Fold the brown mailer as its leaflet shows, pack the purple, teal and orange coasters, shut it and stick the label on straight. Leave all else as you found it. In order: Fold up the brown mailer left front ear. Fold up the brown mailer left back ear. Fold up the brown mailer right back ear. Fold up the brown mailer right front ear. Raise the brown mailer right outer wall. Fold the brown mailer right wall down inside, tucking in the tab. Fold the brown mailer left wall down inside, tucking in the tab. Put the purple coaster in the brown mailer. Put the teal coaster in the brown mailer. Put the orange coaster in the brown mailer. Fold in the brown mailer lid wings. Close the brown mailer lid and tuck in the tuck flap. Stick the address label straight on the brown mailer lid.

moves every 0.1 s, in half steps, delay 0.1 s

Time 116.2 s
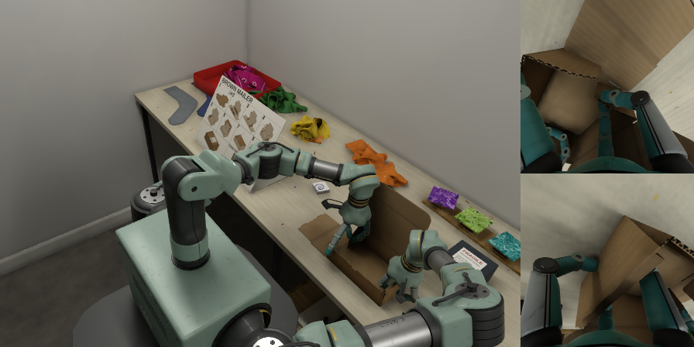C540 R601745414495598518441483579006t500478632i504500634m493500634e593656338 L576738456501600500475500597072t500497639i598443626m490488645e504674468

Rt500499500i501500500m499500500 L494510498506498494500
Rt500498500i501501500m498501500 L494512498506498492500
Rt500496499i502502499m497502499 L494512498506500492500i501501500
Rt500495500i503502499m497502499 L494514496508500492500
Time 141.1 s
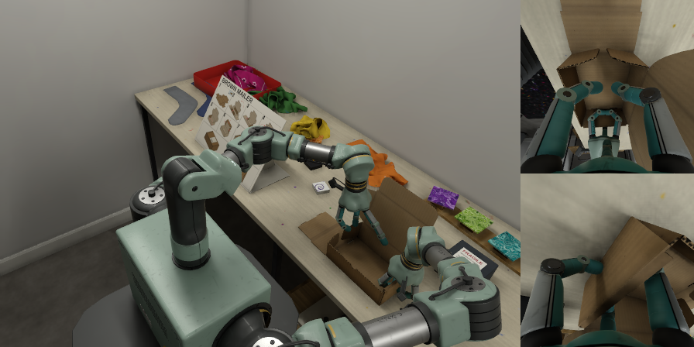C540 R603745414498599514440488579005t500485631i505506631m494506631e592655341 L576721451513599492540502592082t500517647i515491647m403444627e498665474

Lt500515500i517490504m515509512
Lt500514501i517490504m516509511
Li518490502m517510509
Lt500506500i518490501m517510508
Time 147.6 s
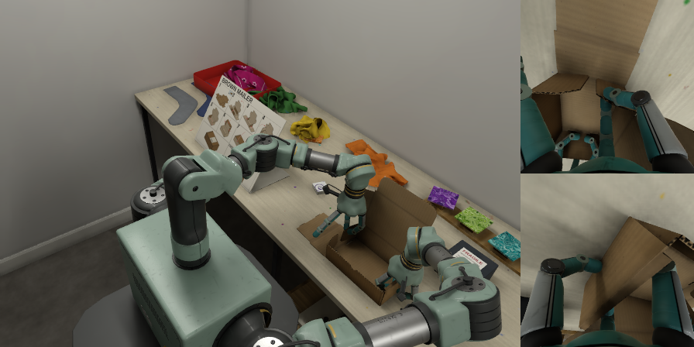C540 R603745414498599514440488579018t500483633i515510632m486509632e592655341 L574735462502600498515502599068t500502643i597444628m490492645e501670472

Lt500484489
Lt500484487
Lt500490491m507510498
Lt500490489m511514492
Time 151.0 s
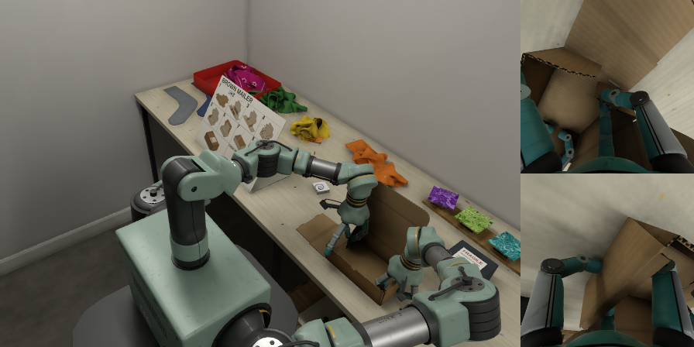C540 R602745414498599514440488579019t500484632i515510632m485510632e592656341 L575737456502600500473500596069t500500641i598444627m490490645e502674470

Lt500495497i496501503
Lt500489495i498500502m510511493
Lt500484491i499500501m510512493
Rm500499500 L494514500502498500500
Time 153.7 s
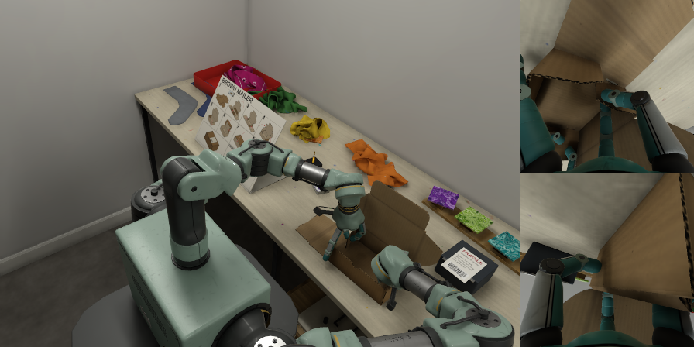C540 R609739420544577545439489578020t500482633i516510632m485510632e595663330 L574738456517598512472493596069t500498640i596445628m489491646e497676474

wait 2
R498504504500498498500t500500499i497497501m503497501
R502504506t500499500e498526512 Le510516488
R502506506i496497500m504497500e500530506
R502508502i496497500m505497500e498534504
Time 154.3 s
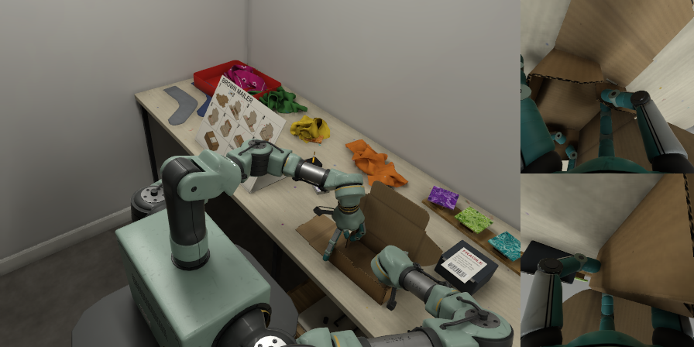C540 R609739421544577546438490578018t500481632i514509633m487508633e595664330 L574738456517598512472493596069t500498640i596445628m489491646e497676474

R500508498i495497499m500499499e500532504
R500506498i496497500e498532506
R498510498i495497500e498534508
R498506498i496496500m499500500e498528506
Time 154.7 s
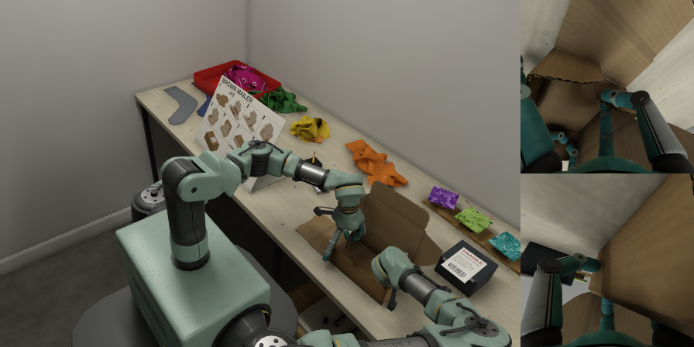C540 R610740421544577546438490578014t500481633i509507633m488507632e595668329 L574738456517598512471493596069t500498640i596445628m488491646e497677474

R498508498t500504498i497497497m505497498
R498508498t500508496i494495493m509494494
R498510498t500510494i491493490m512493491
R496512500i492494492m509494493
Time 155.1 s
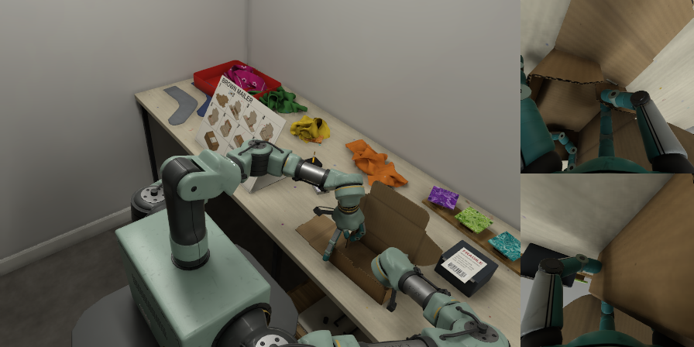C540 R610741421545577546438490578008t500483632i506505631m491506631e595670328 L574738456517598512471493596069t500498640i596445628m488491646e497676474

R496518500t500509496i491493493m509493494
R496522500m510493493
Re496534510
R496518500i492493493
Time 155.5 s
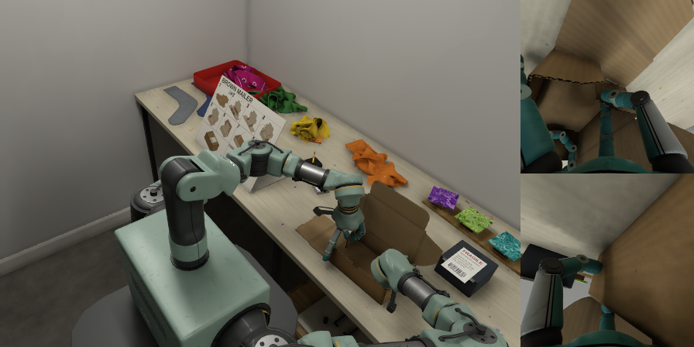C540 R610742421545577546438490578006t500484631i505505630m493506630e595671328 L574738456517598512471493596069t500498640i596445628m488491646e497677474

R496518498500500502500
hold
hold
R496522500500500500500
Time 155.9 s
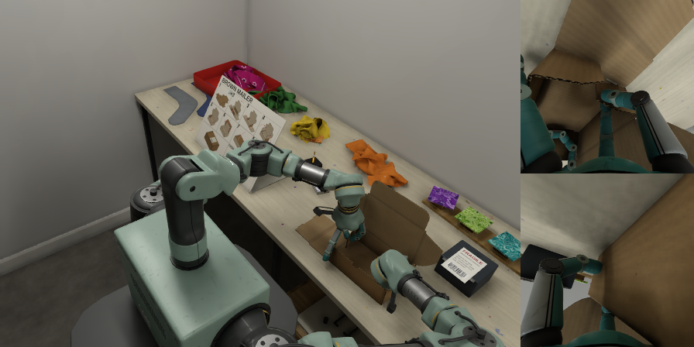C540 R610742421545576546438490577006t500484631i504505630m493506630e595673327 L574738456517598512471493596069t500498640i596445628m488491646e497676474

R496530500
R496536500502500500500
R496536500502500500500
R496532500
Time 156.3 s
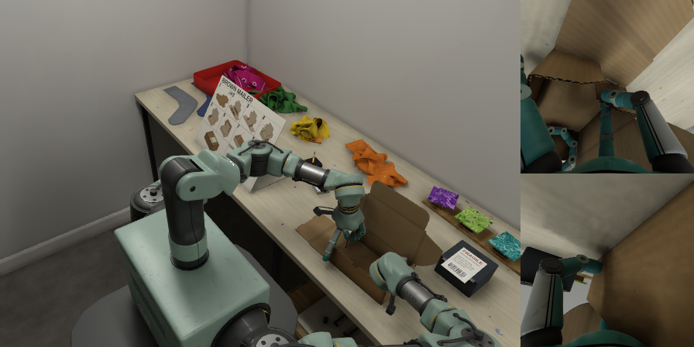C540 R610745421546576547437490577006t500484631i504505630m493506630e595675327 L574738456517598512471493596069t500498640i596445628m488491646e497676474

R496532498502500498500e494538510
Re494538510
R496532498
R496532498500502500500
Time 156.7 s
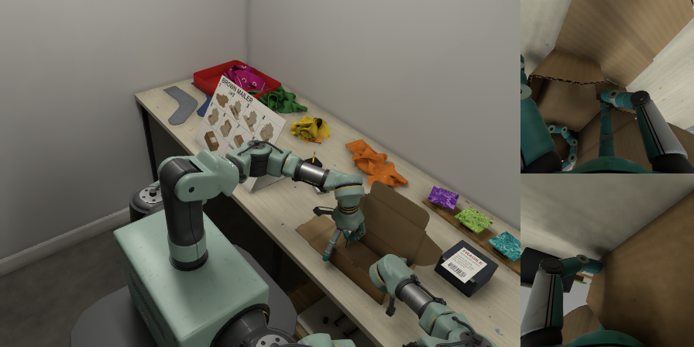C540 R610745421546575547437490577006t500484631i504505630m493506630e594677327 L574738456517598512471493596069t500498640i596445629m488491646e497677474

hold
Rt500509495
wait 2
R494520498502502500500t500505498i496496497m505496497
R494510498t500500501i499500500m501500500
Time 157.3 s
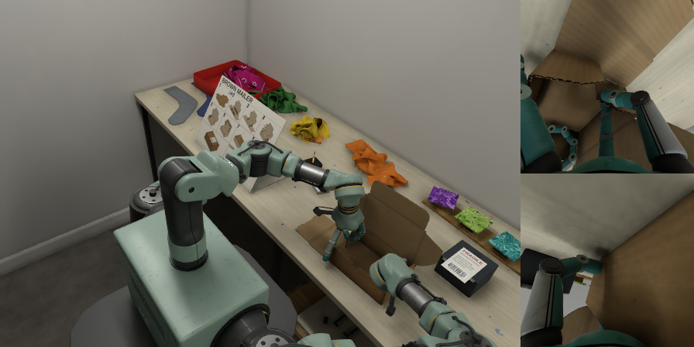C540 R610745421545576547437490577006t500484631i504505630m493506630e594677327 L574738456517598512471493596069t500498640i596445629m488491646e497677474

R494504498502502500500t500498500i501501500m499501500
R496500500t500497500i503501500m498501500
R496498500t500496499i503502499m497501499
hold
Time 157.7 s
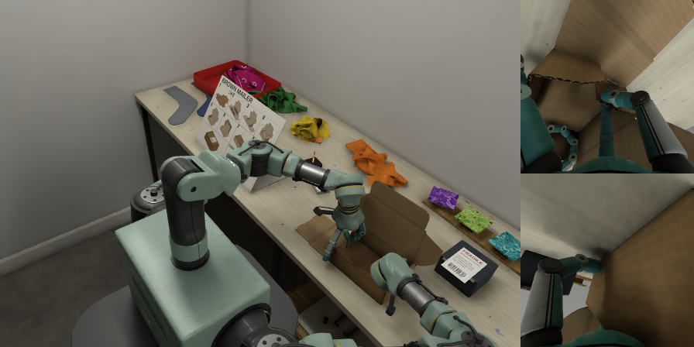C540 R610746421544577546437489577009t500482632i506506631m491507631e595677327 L574738456517598512472493596069t500498640i596445628m488491646e497677474

R496494500t500501500i502501500
R496490500i501500500m498500500
R494482502t500503500
R496476502
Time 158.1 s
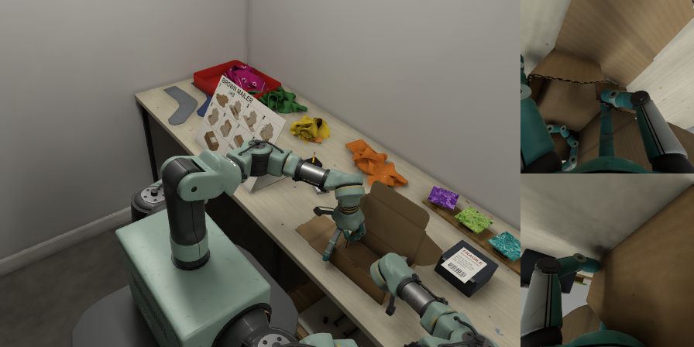C540 R610745421545576547437489577014t500481631i508508630m489508631e595677326 L574738456517598512472493596069t500498640i596445628m488491646e497676474

R498470504
R502468506
R502476504m500499500
hold
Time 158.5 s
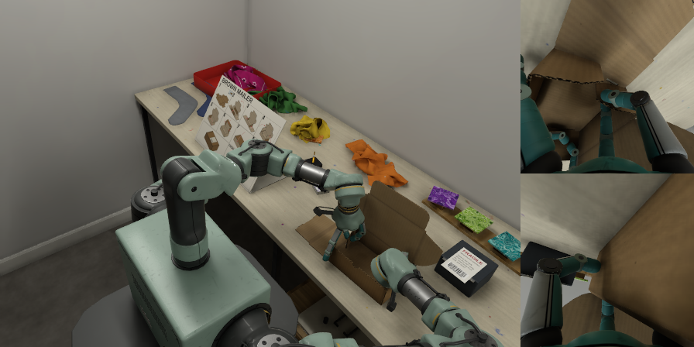C540 R610741422545576547438489578014t500481632i508508630m488508631e595674326 L574738456517598512472493596069t500498640i596445628m488491646e497676474

Rt500502499m501500500
Ri499499500m501500500
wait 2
Ri499498499
Re497506516 Le512516488
R496500500t500503498e499508516 Le512518488
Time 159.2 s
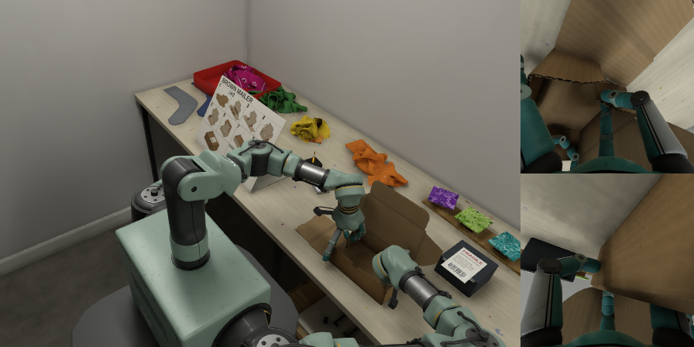C540 R611738422545576547438489578014t500481632i508508631m489508631e595673326 L574738456517598512472493596069t500498640i596445628m488491646e497676474

Re500512514 Le512520490
hold
Re500518512 L494510498e512524490
R496498500i499498499e500520512 Le512526490
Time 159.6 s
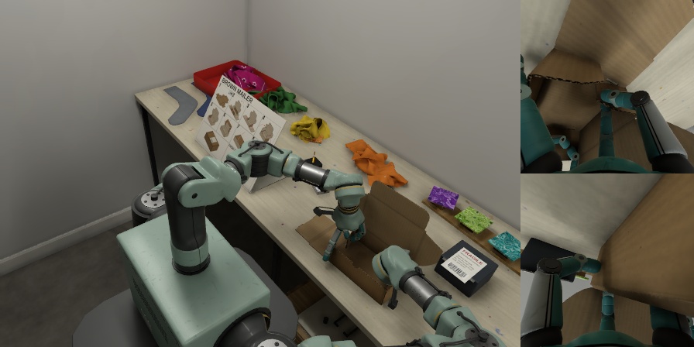C540 R611738422545576547438489578013t500482632i508508631m489508631e595673326 L574738456517598512472493596069t500498640i596445628m488491646e497677474

Re500526510 Le512530490
Rt500503498e500524510 Le512530490
Re500524510 Le512528490
Re500526510 Le512530490
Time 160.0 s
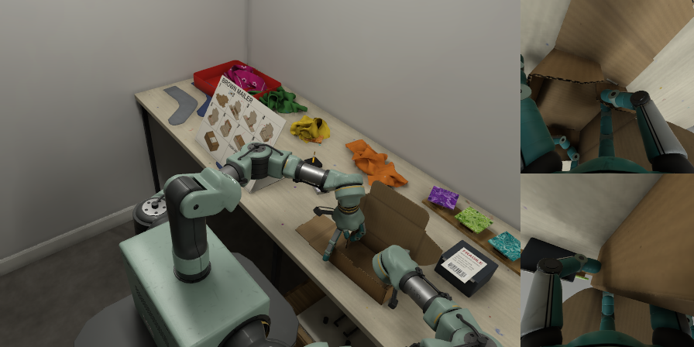C540 R611738422545576547438489578013t500482631i508508630m489508631e595675326 L574738456517598512472493596069t500498640i596445628m488491646e497679475

Re498526510 Le512528490
Re498526510 Le512530490
Ri499497499e498528510 Le512530488
Re498532510 Le512532488
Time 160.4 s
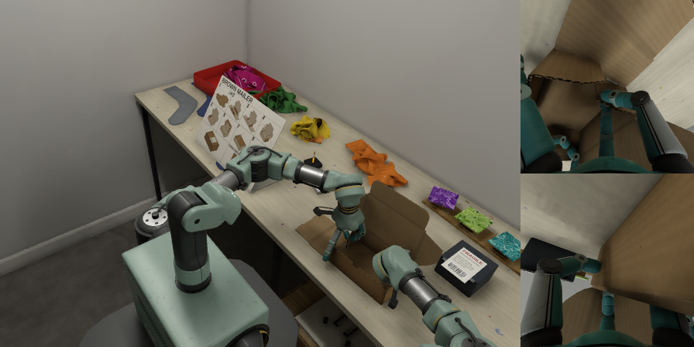C540 R611738422545576547438489578013t500482631i508508630m489508631e595678325 L574738456517598512472493596069t500498640i596445629m488491646e497682475

Ri499497498e498532510 Le512532488
Re498530512 Le512532488
Rt500504498e498526512 Le512528488
Re498526512 Le512528488
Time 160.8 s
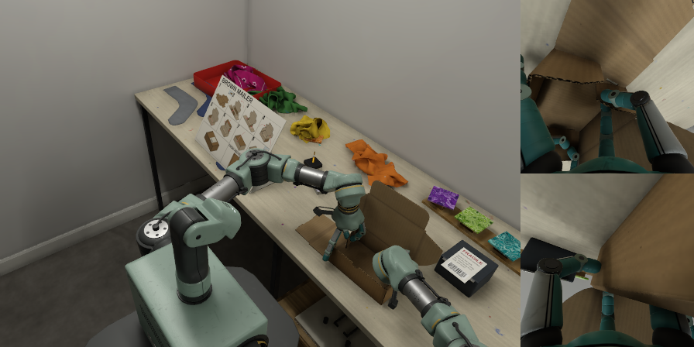C540 R611738422545576547438489577012t500482631i508507630m489508631e595682324 L574738456517598512472493596069t500498640i596445628m488491646e497685474

Ri500498499e498526512 Le512528486
Re496528512 Le512530486
Re496530512 L494512498e512532486
R496500500e496532512 Le513532484
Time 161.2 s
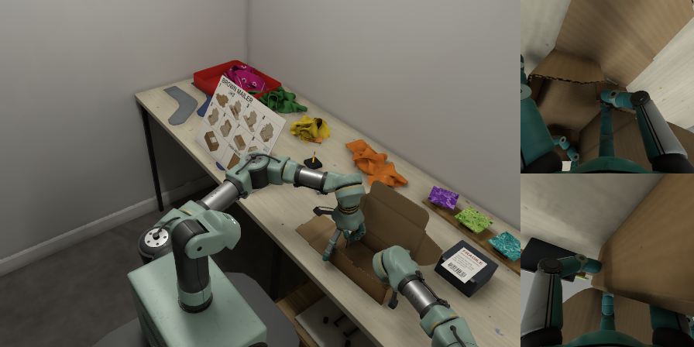C540 R611738422545576547438489578012t500482631i508507630m489508631e594684324 L574738456517598512472493596069t500498640i596445629m488491646e497688474

Re496530514 Le512530486
Re498528514 Le514528486
R496500500e498524514 Le514524488
Rt500503498e500522512 L496512498
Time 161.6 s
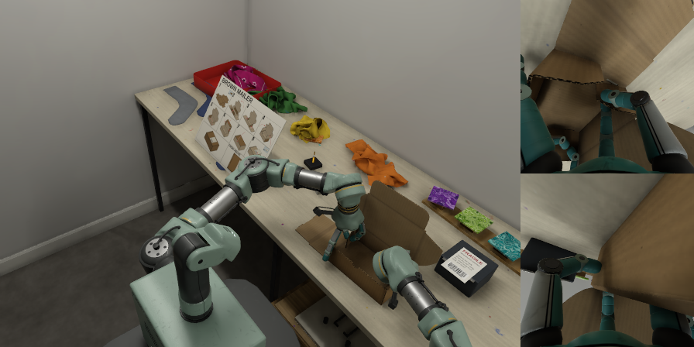C540 R611738422545576547438489578012t500483631i508507630m489508631e593688324 L574738456517598512471493596069t500498640i596445629m488491646e497690473

R496502500
hold
hold
hold
hold
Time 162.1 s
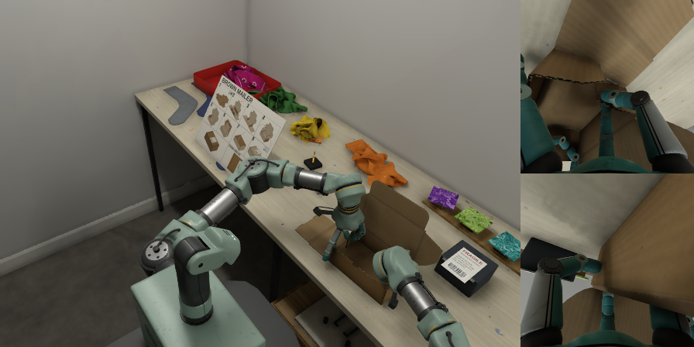C540 R611738422545576547438489578012t500482631i508507630m489508631e593689323 L574738456517598512472493596069t500498640i596445629m488491646e497691472

R502498502504500490500 L494516498
R506494504509500480500i500499499 L494518498
R506494504515500472500 L494520498
R502494502517502475500t500502499 L496522498
R498498500515502482500i499498499
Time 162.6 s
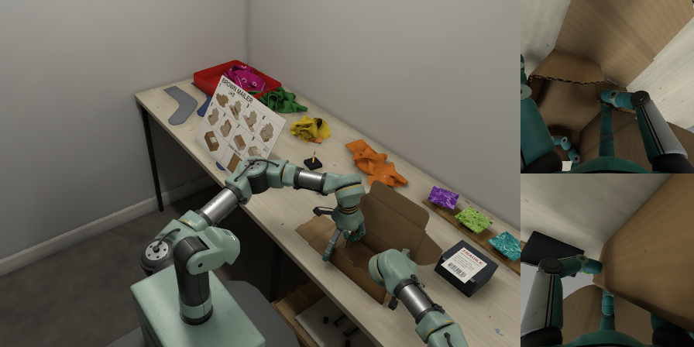C540 R612738422550571549437491577012t500483631i509508630m489508631e593690323 L574738456517598512471493596069t500498640i596445629m488491646e497691472

hold
Rt500501499i498498499
hold
Rt500501500
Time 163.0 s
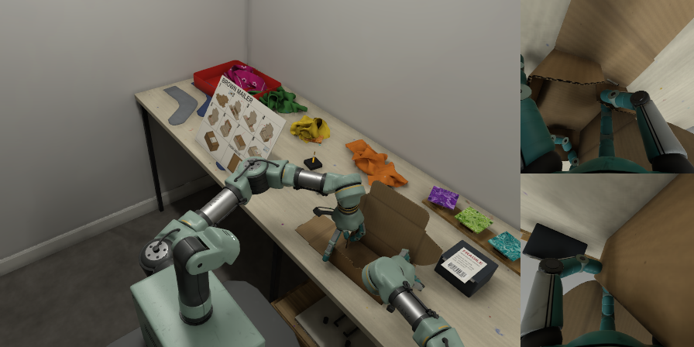C540 R612736423557562554437491577012t500483632i508507631m489508632e594692322 L574738456517598512471493596070t500497639i596445628m488491646e497691472

Rt500500501i500496502m501498502
R498502500t500499502i499497503m501497502
R498506500i499497502m502497501
Ri497496501m499500501
R500510500i496496500m499500500
R500510500i496496500
R500512500t500503499i499497498m504497498
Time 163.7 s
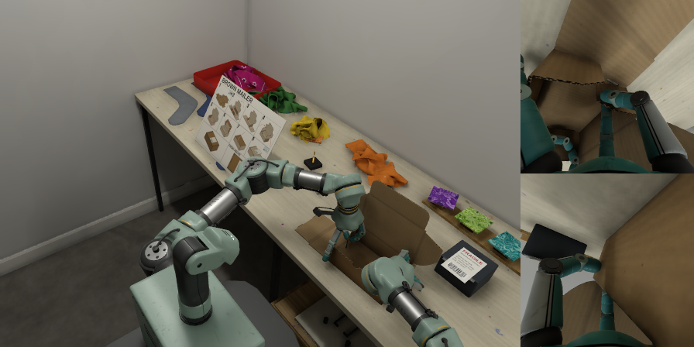C540 R612737423557562554437491577010t500482633i506506633m489507633e594692322 L574738456517598512471493596070t500497639i596445628m487491646e497692472

R500512500t500506497i497495495m507496496
R498514498t500508496i496494494m509495494
R498516498m507495495
R496522498i495494496m507495495
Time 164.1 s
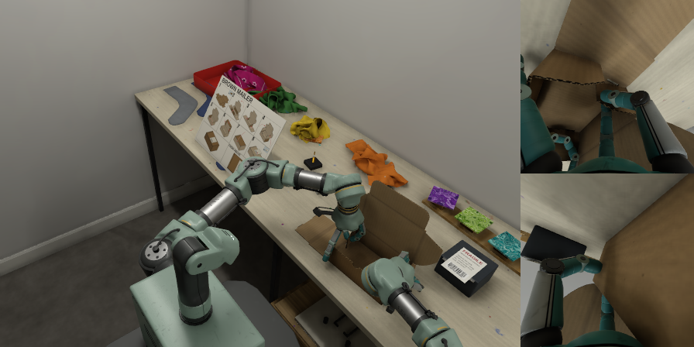C540 R612738423557561554437491577006t500484632i504505631m492506632e594693322 L574738456517598512471493596070t500497639i596445628m487491646e497692472

R496526498i495494495
R496530498
R498526500
R498524500 L496520500
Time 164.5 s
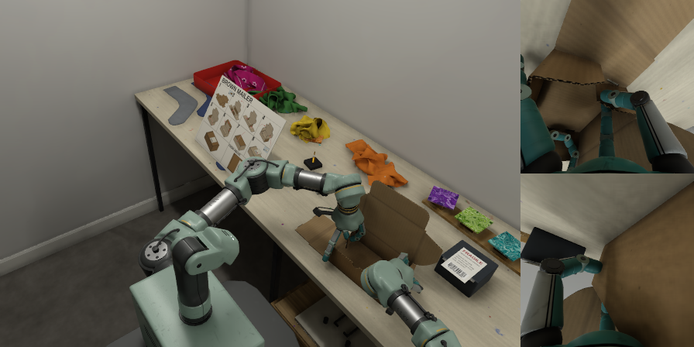C540 R612740423557561554436492577006t500484632i503505631m492506631e594694322 L574738456517598512471493596070t500497639i596445629m487491646e497692472

hold
hold
hold
R498524500502502496500
R498530500504502492500e501524516
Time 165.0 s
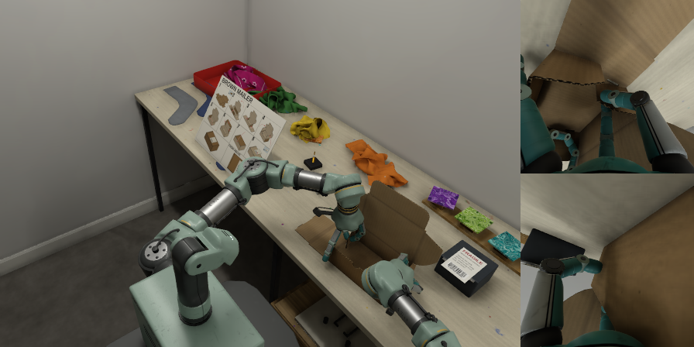C540 R612740423557562554436491576006t500484632i503505631m492506631e594694322 L574738456517598512471493596070t500497639i596445629m487491646e497692472

R498536500506504492500e502520514
R496542500506504494500e499512520
R496546500e499508524
R496550500e499508528
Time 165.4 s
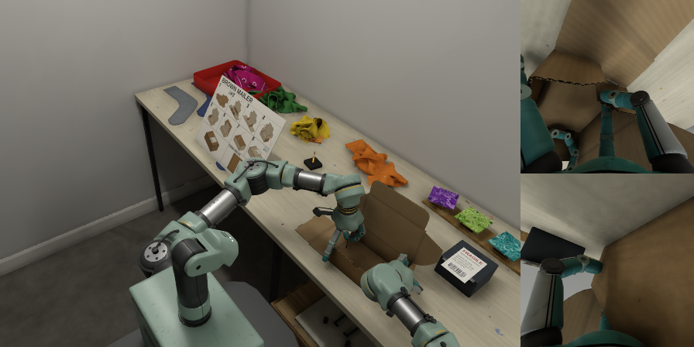C540 R612740423558560556435492576006t500484631i503506631m492506632e594693322 L574738456517598512471493596070t500497639i596445629m487491646e497692472

hold
hold
hold
hold
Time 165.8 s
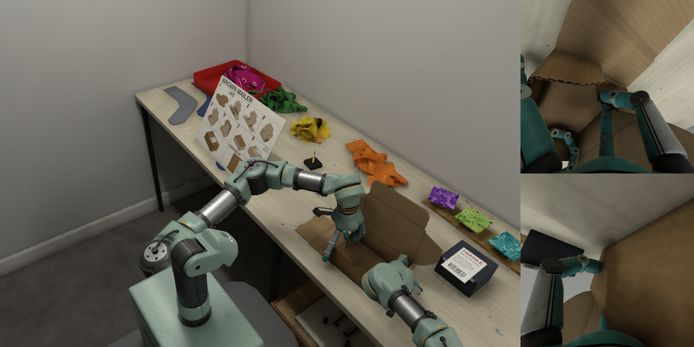C540 R612741423556561556435491575006t500484632i503505631m492506632e593689322 L574738456517598513471493596070t500497639i596445629m487491646e498692472

R498556500e503528530
R498566500e501518534
R500574500504506492500e503524534
R500582500e507542534
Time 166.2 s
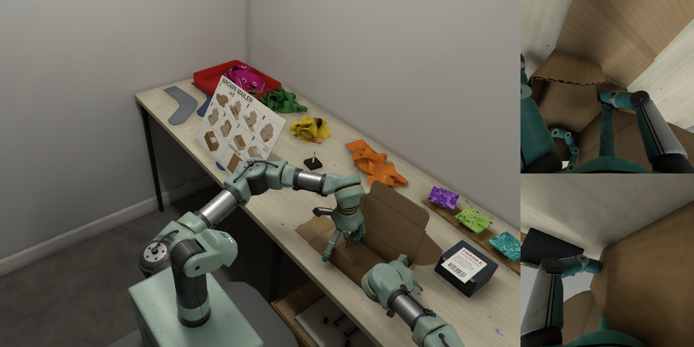C540 R612741423556561556434492575006t500484632i504505631m492506631e593687323 L574738456517598513471493596070t500497639i595445629m487492646e498692472

R500584498504510498500
hold
R500586496
hold
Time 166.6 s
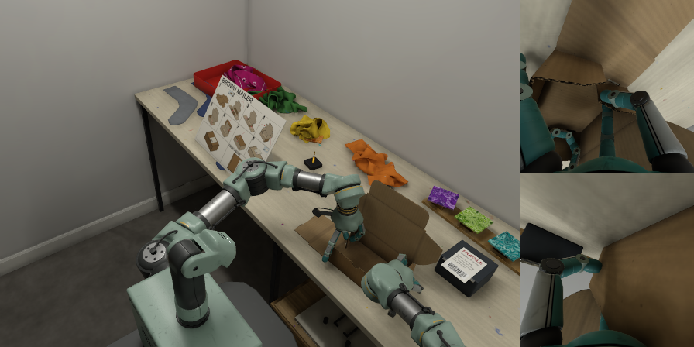C540 R612741424557559557432494573005t500483632i504504631m493505631e592685324 L574738456517598513472493596070t500497639i595445630m486492646e498692472

hold
R498568494
R496550492e509546516
R494530490e510544510
R494510492506514500500e510542508
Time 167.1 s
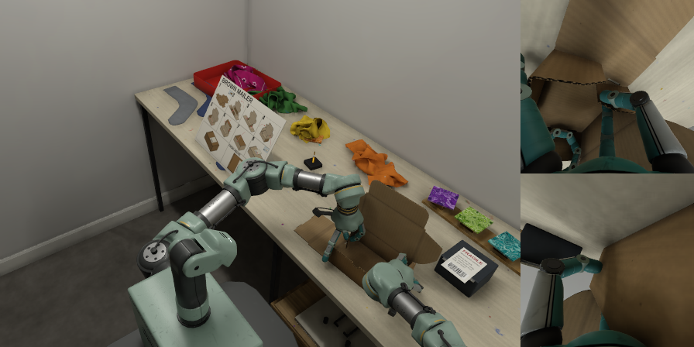C540 R612741424555561557433493574006t500484632i504505631m492506632e592685324 L574739456517598512472493596071t500496639i596445629m486492646e498692472

R494504494e508534512 Lt500502502i500499499
Re505528516 Lt500504504
Lt500506505
Lt500504504i500498500
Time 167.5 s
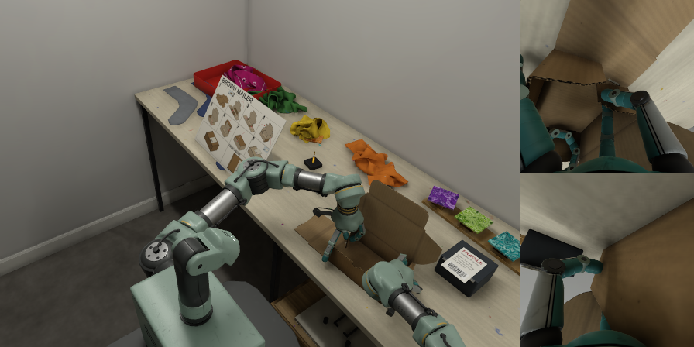C540 R612741423556562555435491576006t500485632i504506632m493507632e593688323 L574739456517598512472493596067t500500642i596445628m487493646e497692472

Lt500498500i501497498m512511492
Lt500491496i501498499m511511493
Lt500485490i497501502m511511492
hold
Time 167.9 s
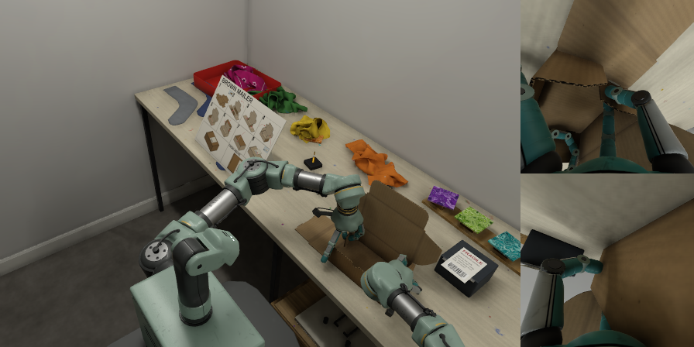C540 R612741423557561555436491576006t500485632i505506632m493506632e593688323 L574739456517598512472493596073t500505645i600441624m488496645e497692472

hold
Lt500493495i498503503
Lt500490492i501503501
Rt500503498i497497497m503497497 Lt500488490i502502500
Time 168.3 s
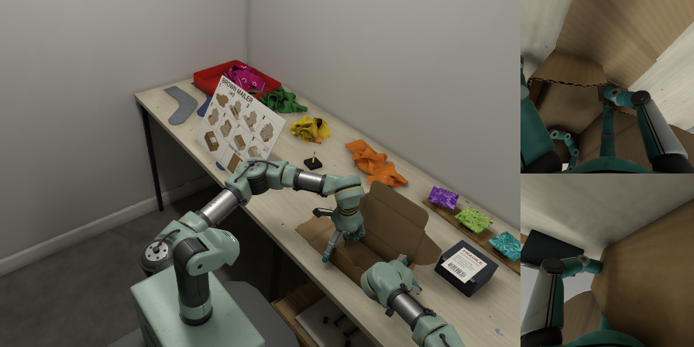C540 R612741423557561555436491576006t500485632i505506632m493506632e593688323 L574739456517598513472492596069t500503643i596444628m488495645e497692472

Rt500499500i499500500m501500500 Lt500484488
Rt500498500i501501500m499501500 Lt500481486i498502502
Rt500497500i502501500m497501500 Lt500480485i494502505
Rt500496500i503502500m496501500
Ri509503500m493502500 Li499499500
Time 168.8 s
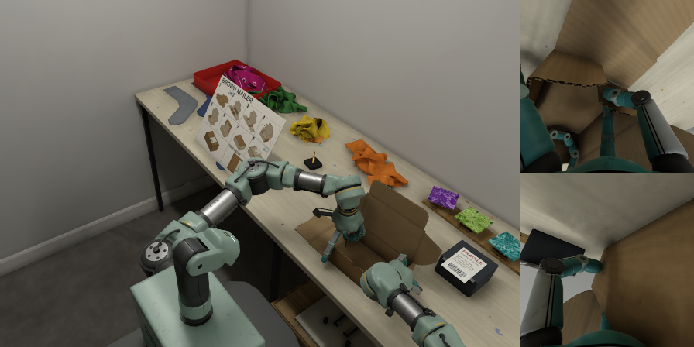C540 R612741423557561555436492576010t500483632i506507632m492508632e593688323 L574739456517598513471492596068t500501642i597446628m487494645e497692472

R498508500t500500501i510503500m492501500 Li501497499
Rt500501500i510502500m493501500 Li502496498
Ri504500500m494500500 Lt500483487i501497498m513513491
Rt500501500i501499501 Lt500484487i495501505
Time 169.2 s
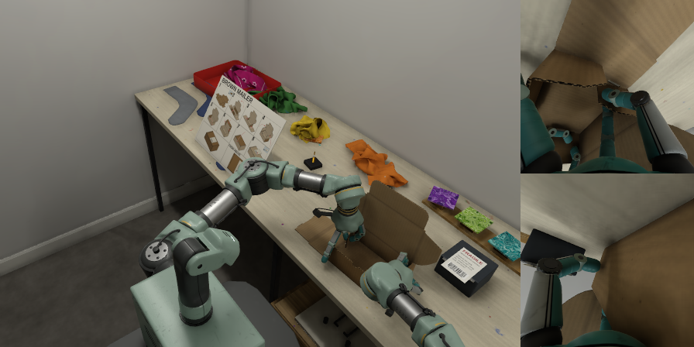C540 R612741423558561555436492577021t500481633i515510632m484510632e593688323 L574739456517598513472492596072t500499641i601441623m487494645e497692472

Rm498499500 Li496502504
Li499502502m514514491
R494504498498502502500i499499500m500498500
R486498492488500514500m501498500
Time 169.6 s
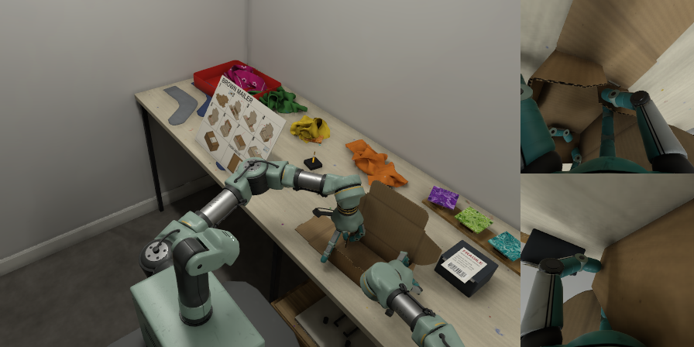C540 R612741423558561555436492577023t500482633i516510633m481510632e593688323 L574739456517598512472493596074t500499641i602441622m486493645e497692472

R477490483479500523500i499499500m502498500
R469480479475498529500
R465476475475498531500i500498500m503498500
R465476475475496533500m503498499e490470514
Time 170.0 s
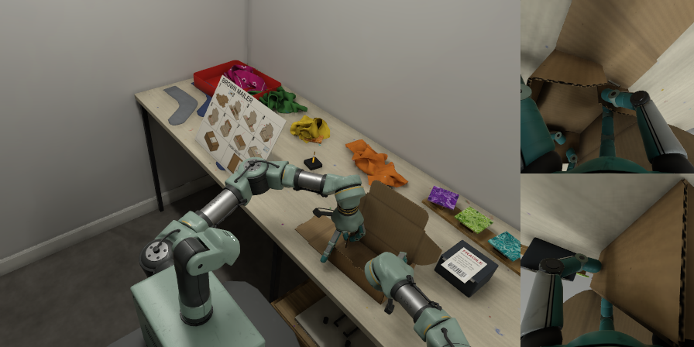C540 R608739420548574547437492577022t500482633i515510633m482509633e592684323 L574739456517598512472493596074t500499641i603441621m486493645e497692472

R471482477479496527500i500498499
R480490487485498518500m502499499
R490498494m501500500
Rm500501500
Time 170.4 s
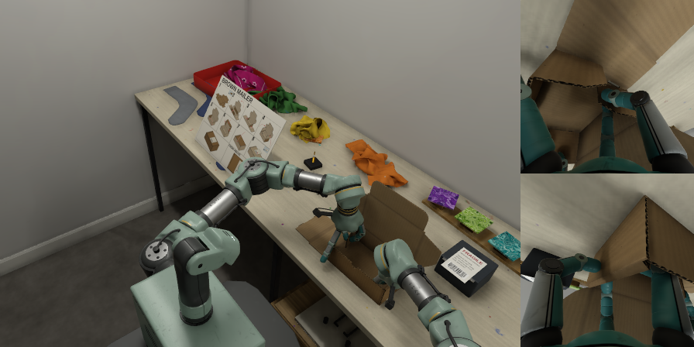C540 R604737416535586538437492577020t500482633i515509633m485508632e590678323 L574739456517598512472493596074t500499641i603441621m486493645e497692472

hold
Ri501499499
R498500498
R500498496
R500496494t500501499
Ri502498499
hold
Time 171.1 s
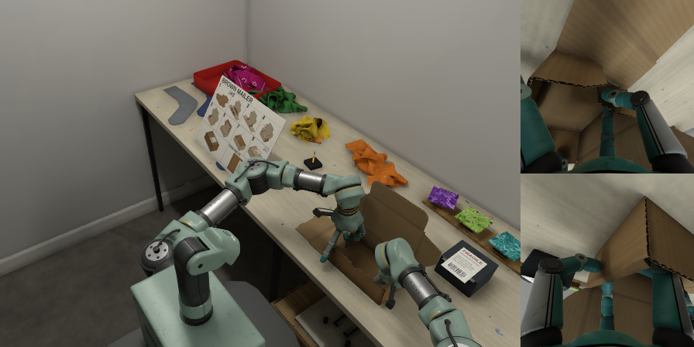C540 R604737416535586537437492577020t500482633i515510632m485509632e590677323 L574739456517598512472493596074t500499641i603441621m486493645e497692472

Ri501497499
hold
Ri501496499
Rt500509505i507504497m499500504
Ri514507506
Rt500509505i511505506m499501504
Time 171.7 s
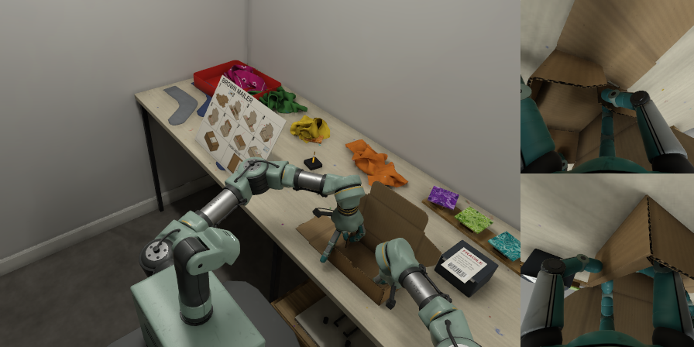C540 R604736416535586537437492577020t500485635i517512631m484509634e590677323 L574739456517598512472493596074t500499641i603441621m486493645e497692472

Rt500511502i504498505m499499504
Rt500513499i498493503m498497504
Rt500517494i496491502m497494503
Rt500521488i496490502m495493503
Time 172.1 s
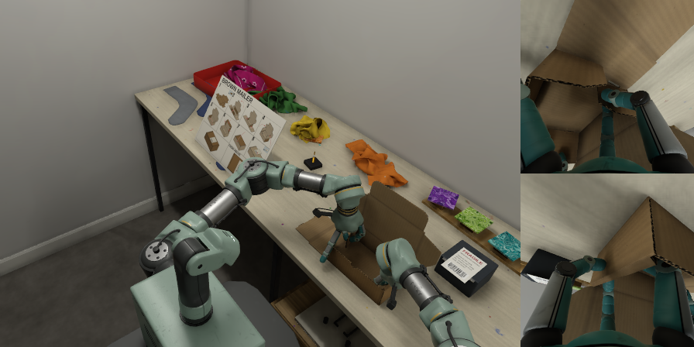C540 R604736415536586537438492578021t500490641i522513638m483512639e589677322 L574739456517598512472493596075t500499641i604441620m486493645e497692473

Rt500518490i495492502m493492504
hold
hold
Rt500496501i503503498m489503504
